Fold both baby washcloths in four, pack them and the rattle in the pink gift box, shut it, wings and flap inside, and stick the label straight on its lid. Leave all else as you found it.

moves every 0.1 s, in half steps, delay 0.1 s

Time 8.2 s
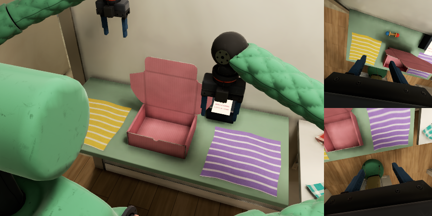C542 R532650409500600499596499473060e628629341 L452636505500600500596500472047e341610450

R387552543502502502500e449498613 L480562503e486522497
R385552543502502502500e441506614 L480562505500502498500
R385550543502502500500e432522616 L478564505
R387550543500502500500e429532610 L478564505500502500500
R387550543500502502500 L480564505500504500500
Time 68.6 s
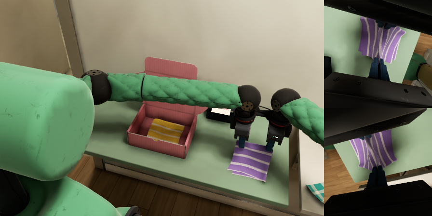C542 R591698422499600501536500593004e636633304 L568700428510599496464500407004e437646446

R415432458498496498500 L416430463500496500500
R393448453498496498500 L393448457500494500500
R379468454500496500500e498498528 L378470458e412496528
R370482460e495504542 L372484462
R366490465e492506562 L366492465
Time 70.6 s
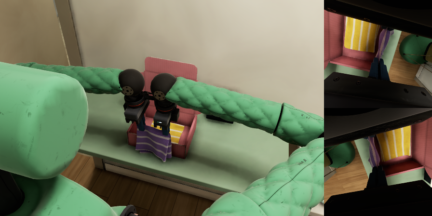C542 R501693436504600509533491594004e610640371 L479695444513599506468510406004e347644451

R525530572520498493500 L525530574523500491500
R524526566520500493500e494510506 L524528568520500493500
R520524555518500493500 L520522557518500493500
R517520545516500495500 L519518549516500493500
R516520539514500495500 L515518541514500495500
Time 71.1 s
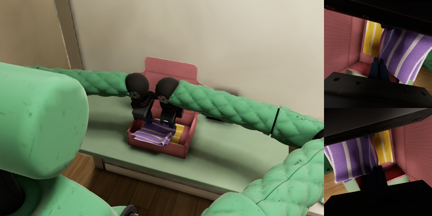C542 R508702455509596527531472591004e608644372 L486704463519595524469529409003e350648451

R516520537514500495500 L514520537514500495500
R514528537514500495500 L514526535514500495500
R512534535514500495500 L512532533514500495500
R508536527512500495500 L508534527512500495500
R507538520510500497500 L505534520510500495500
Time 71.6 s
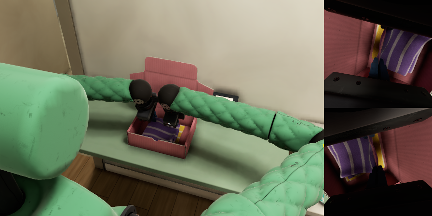C542 R511711465514592538530460587004e607649372 L490713473523591535470541414003e351653450

R503530512508500499500e492516505 L503528510506500496500
R501518508 L502518504504500498500
R500508502502500498500 L500506502
hold
hold
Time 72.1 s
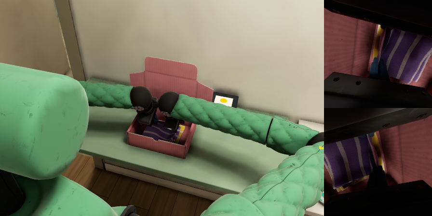C542 R512717467515590541529456585004e607650373 L490717475524589538471544415003e351656450

hold
hold
hold
L500500498
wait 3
R500496500500500500512 L500498498502500500514
L500498498500500500512
hold
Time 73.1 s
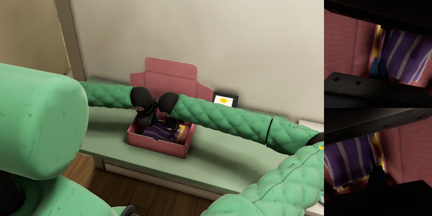C542 R512716467515590541529456585009e606650373 L490718475524589538470544415011e352656450

R498498498
R498492498 L498490500
R500482502 L500480502e506488504
R500462502 L498462502
R496442494 L494442496
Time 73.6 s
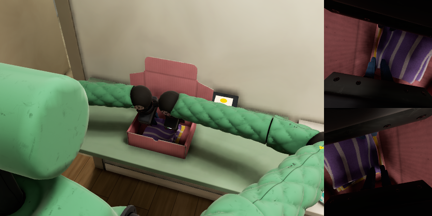C542 R513714468515590541529456585016e607649373 L491715475524589538470544415016e352653451

R499424484500500502500 L481432491
R510410473497498508500 L463430490498500498500
R526404466493498514514e537462458 L438442500494500498513
R546402465491496519500e546458441 L411464518488498497500
R560402470490496525500e549460429 L393480537484498495500
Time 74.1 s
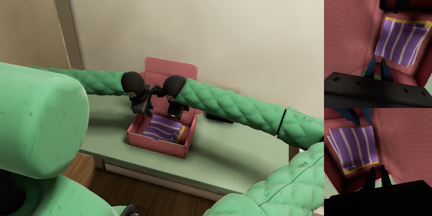C542 R515695463509592539531460586016e612641367 L483700474525590536471543414017e343647449

R566400468488496527500e547470423 L385486545484500493500
R566402474488494527500e541476426 L393488549484500493500
R565412482486494529500e532480438 L408492556484500495500
R564430500486494531500 L443504570482500495500
R562450526486494533500 L486514591480500495500
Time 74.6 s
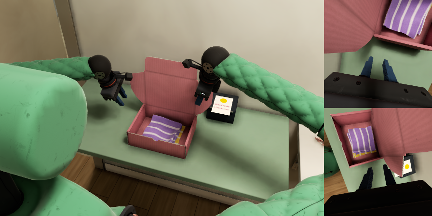C542 R532670456485594529534477591030e625631347 L455697486530593523474531409029e317643438

R559468542486494535500 L515522607480498495500e560514530
R549480545486494531500 L533526608482498493500
R536484534490496523500 L546522593486500493500
R517488515495498512500 L560520564490500495500
R504490502500500504500 L576516537494500498500
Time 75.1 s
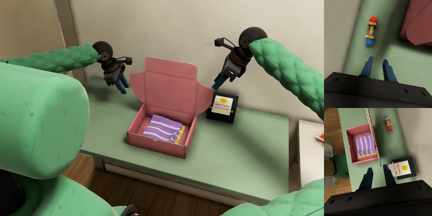C542 R547661466457589515533500595030e626634345 L460704515536593506475516404029e334648446

L585516512e598516530
R498496498 L584514499e587512524
R500498498500500500500 L562510496
R498498500 L538504496
hold
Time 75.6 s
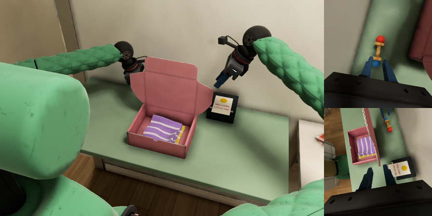C542 R548661466456588515532500595030e626634345 L479708518536593504476514404029e350650451

L500496498
hold
hold
hold
L502508498500498500500
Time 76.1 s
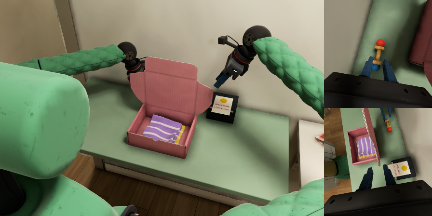C542 R547661466456588515532500595030e626634345 L480708518536593504476514404029e351650451

L504518498
L506530496500498500500
L510536497
L512540499500498500500
L512532501
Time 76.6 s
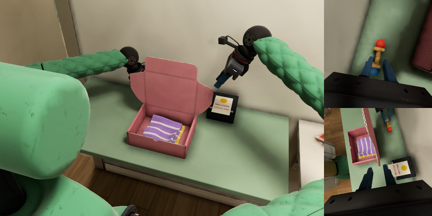C542 R547661466456588515532500595030e626634345 L483716518536593505477514404029e354655451

L510526499
L506516498
Le522506503
L498498500
hold
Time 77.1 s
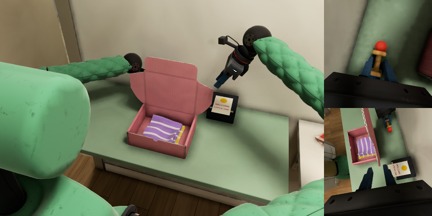C542 R547661466456588515532500595030e626634345 L485721518536593505477514404029e356657451

L498498498500500498471
hold
L498498498500500500500
hold
hold
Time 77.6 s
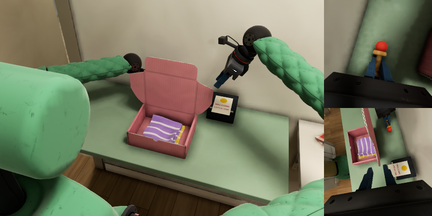C542 R547661466456588515532500595030e626634345 L485721518536593505478514404014e356656451

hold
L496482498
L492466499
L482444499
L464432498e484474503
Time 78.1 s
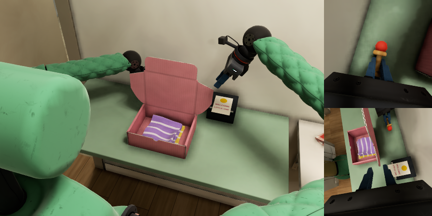C542 R547661466456588515532500595030e626634345 L484717518536593505478514404014e355655451

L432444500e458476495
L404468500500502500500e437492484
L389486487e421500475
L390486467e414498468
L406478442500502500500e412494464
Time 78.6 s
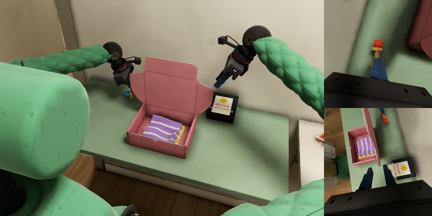C542 R547661466456588515532500595030e626634345 L459707515536593505477515404000e331649444

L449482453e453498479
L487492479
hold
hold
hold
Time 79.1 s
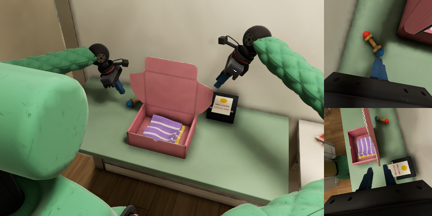C542 R547661466456588515532500595030e626634345 L453705509536593505476515404000e324648441

hold
L504498506496490504525
L513500517492476507529
L528504532485460513500
R500500500 L535506542479446519500
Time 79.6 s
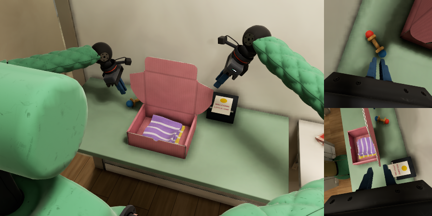C542 R547661466456588515532500595030e626634345 L455705512532595505488509401021e327647443

L538506539477440521500
L534504526477440521500e602492535
L528506500477440521500e588492528
L521504479477444521500e573498519
L514504475483456517500
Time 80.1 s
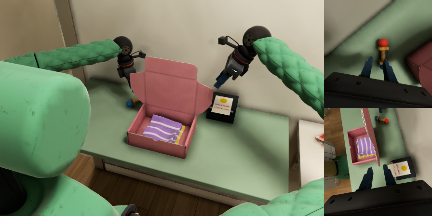C542 R547661466456588515532500595030e626634345 L465708517512599493547488412029e351644452

L509502481489468511500
L505502488494484506500
hold
hold
hold
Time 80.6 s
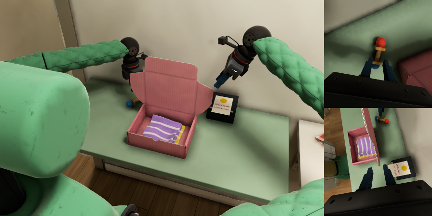C542 R547661466456588515532500595030e626634345 L467709515508599489559486421029e355645453

hold
hold
L496496498
hold
L496496500
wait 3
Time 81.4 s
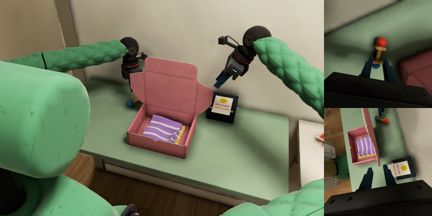C542 R547661466456588515532500595030e626634345 L467709515508599489559486421029e355645453

L498506496
L500516496
L502528496
L504534496500500498500
L502536494
L500534494
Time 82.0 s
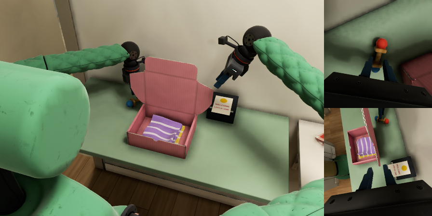C542 R547661466456588515532500595030e626634345 L468716514509599489559486421029e356649452

L500526494e522516501
L500516496
hold
hold
L498496500500500500471
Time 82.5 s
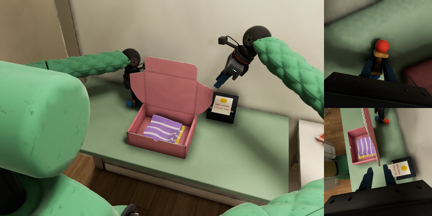C542 R547661466456588515532500595030e626633345 L468721514509599489559486421029e356650452

hold
hold
hold
hold
hold
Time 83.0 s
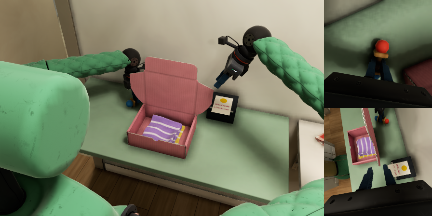C542 R547661466456588515532500595030e626634345 L468721514509599489559486421014e356650452

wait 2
L496484498
L496468498
L490444499
L476428496500498500500
L447436487500496500500e460472495
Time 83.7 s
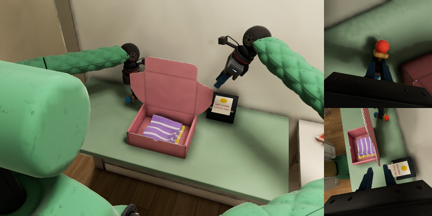C542 R547661466456588515532500595030e626633345 L466711514508599489560486421014e353646452

L418452473500494500500
L403468458498492500500
L408476442498488500500
L437476418498482500500
L473474396498478500500e445496476
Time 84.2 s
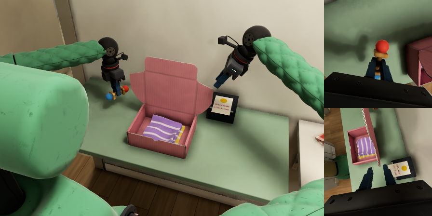C542 R547661466456588515532500595030e626634345 L445702500510599490568486428014e328642444

L505476388498478500500e469496486
L529476392498480500500e496500498
L562484410498486500500e537508516
L589492428498492500500e570512531
L606498441e594512538
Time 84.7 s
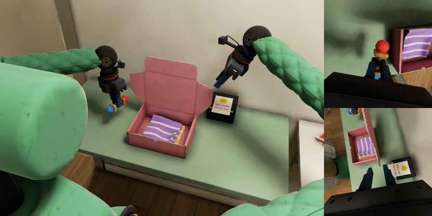C542 R547661466456588515532500595030e626634345 L456698475511599491578486439014e329641444

L612496447
L609496451
L607498451
L593512458
L574532465e577526513
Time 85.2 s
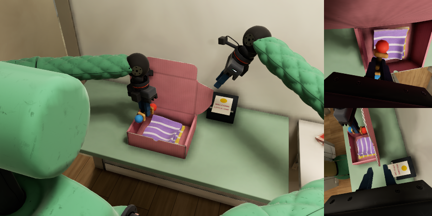C542 R547661466456588515532500595030e626634345 L484698464511599491578486439014e349643452

L554552475e562532506
L535564484e546538501
L519562491e530538498
L510550495
L502532496
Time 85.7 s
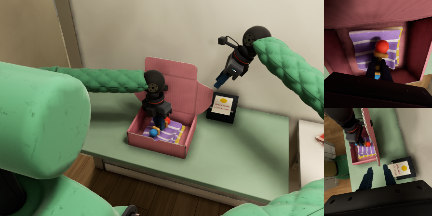C542 R547661466456588515532500595030e625634345 L495713459511599491578486439014e363651453

L498518498
L498506498
L498500498500500500514
L498498498500500500511
hold
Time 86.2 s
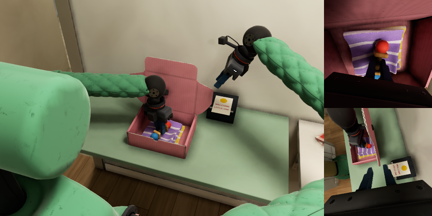C542 R547661466456588515532500595030e626634345 L496717459511599491578486439028e364654453

hold
hold
hold
L496478500
L492456503
L486430507502502498500
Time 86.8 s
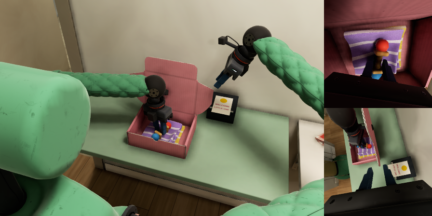C542 R547661466456588515532500595030e626634345 L496716459511599491578486439025e363653453

L475410508502506498505e486460505
L455400511502514494500e462452502
L435406514505522492500
L415408519507528488500
L407410520509534487500
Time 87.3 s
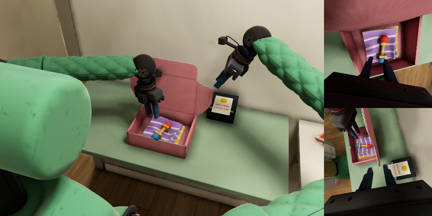C542 R547661466456588515532500595030e625634345 L484692462515599493569484429030e347640451

L403412520509536487500
L409416520507536486500e410472468
L426424531509540485500
L445434545511546483500
L472454564513556479500
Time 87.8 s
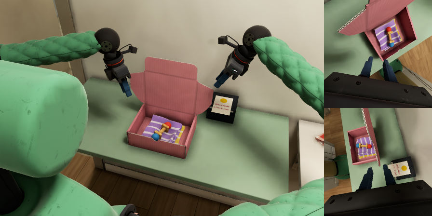C542 R547661466456588515532500595030e626633345 L461670469527596494537484408030e323633443

L497468580516562475500
L510474587516566475500
L513476583516564475500
L510482565513550479500e533518514
L505486540511534487500e525506512
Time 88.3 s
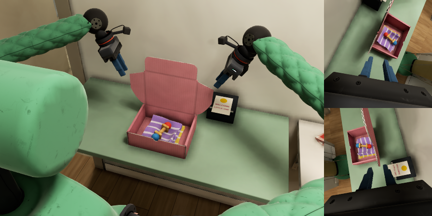C542 R547661467456588515532500595030e626633345 L461662489541590487484494402030e325637443

L503488518507516492500e521506509
hold
hold
L498498498502500500500
hold
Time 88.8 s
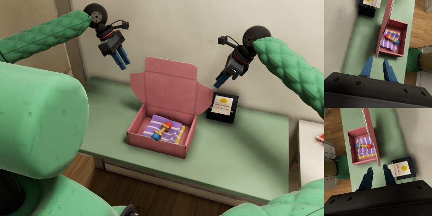C542 R547661466456588515532500595030e626634345 L462661495545588485469500405030e327638444

hold
R494504500 L502504498
R490512501 L506514496
R486524505 L512526495
R482534507500498500500 L516534493500500502500
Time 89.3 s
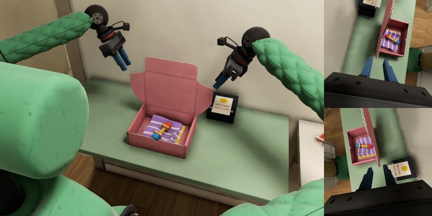C542 R546663467456588515532500595030e625635346 L463663495545588485468500405030e328639445

R480536507 L519538491
R482530507 L517534491
R484524503 L512526493
R488516499 L506514494
L502506496
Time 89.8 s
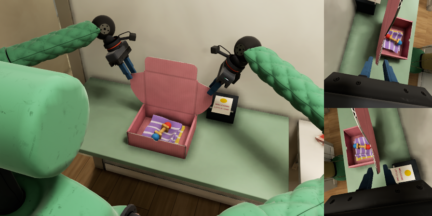C542 R542672469455588515532500595030e624639348 L468672494544589485468500405030e331643445

R496498498
hold
R498498500500500500470 L498496498500500500470
hold
hold
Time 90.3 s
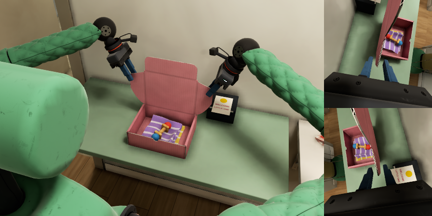C542 R542673469455588515532500595030e623639348 L468673493544589485468500405022e331643445

hold
hold
hold
hold
hold
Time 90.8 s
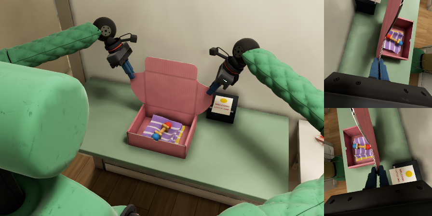C542 R542673469455588515532500595002e623639348 L468673493544589485468500405002e331643445

hold
hold
R495496492502516500500 L497498492502486498500
R491496483504532500500e509496483 L495498482502470498500e479498491
R485496477504544498500 L494498474502456498500
R484498475504554500500 L496498472502446498500
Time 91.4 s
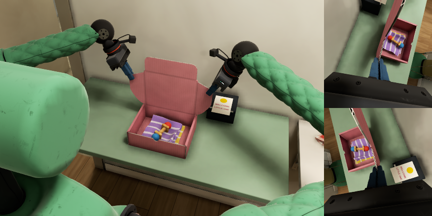C542 R541673467459588523546499589002e625638345 L468673491546588493483502401002e328642444

R481498479502558500500 L498500474502442498500
R481498483500558500500 L502500474500442498500
R479498485500558502500 L504498476500442498500
R477500486500558502500 L508498476500442500500
R477498488500558502500e488498529 L510498477498442498500e523500512
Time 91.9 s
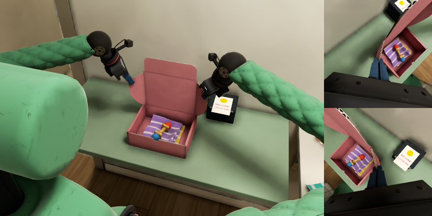C542 R536673461479587544588498547002e627637340 L468673484543587522541503409002e323641442

R475498490500558502500 L512498477498442498500e533498516
R473498490502556500500 L513500479500444498500
R471500490504558500500 L516502477504442496500
R471502490510556501500 L514504475508444493500
R469506486514554501500 L512506471511446491500
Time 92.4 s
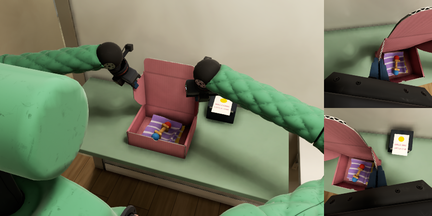C542 R529674459504585552600498495002e623638350 L472674478528585545583502444002e332642446

R467510480522550499500e475524544 L510512465517450485500
R468516474530544498500 L507518460525454484500
R472524466536530494500 L499526458533468482500e520544499
R476530462541518491500 L493532457537484482500e501546490
R480536461543508487500 L487538459541494483500e485552483
